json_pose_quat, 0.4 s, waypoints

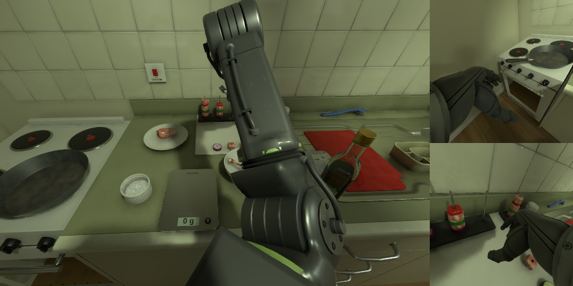R 382 -708 94, 40 -10 -91, -24 -97 0, 35, tips 12 7 104, 12 72 106, 6 37 61, -8 35 53, -18 33 50. L 459 295 211, 9 -46 -88, -98 -18 0, 72, tips 13 3 104, 18 -82 105, 4 -82 105, -11 -82 102, -23 -83 89. Base. Head -58 40. Camera 98 -72 498, 41 -65 -64, -85 -53 0
{"right": {"position": [0.382, -0.708, 0.094], "rotation": [0.026, 0.971, -0.117, 0.208], "gripper": 0.035, "thumb": [0.012, 0.007, 0.104], "index": [0.012, 0.072, 0.106], "middle": [0.006, 0.037, 0.061], "ring": [-0.008, 0.035, 0.053], "little": [-0.018, 0.033, 0.050]}, "left": {"position": [0.459, 0.295, 0.211], "rotation": [0.155, 0.745, -0.621, 0.188], "gripper": 0.072, "thumb": [0.013, 0.003, 0.104], "index": [0.018, -0.082, 0.105], "middle": [0.004, -0.082, 0.105], "ring": [-0.011, -0.082, 0.102], "little": [-0.023, -0.083, 0.089]}, "base": [0.000, 0.000, 0.000], "head": [-1.011, 0.696]}

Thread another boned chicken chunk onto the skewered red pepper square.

{"right": {"position": [0.262, -0.700, 0.053], "rotation": [0.023, 0.971, -0.117, 0.205], "thumb": [0.013, 0.006, 0.104], "middle": [0.006, 0.037, 0.062], "ring": [-0.009, 0.034, 0.056]}, "left": {"position": [0.459, 0.294, 0.211], "middle": [0.004, -0.083, 0.105]}, "head": [-1.009, 0.697]}
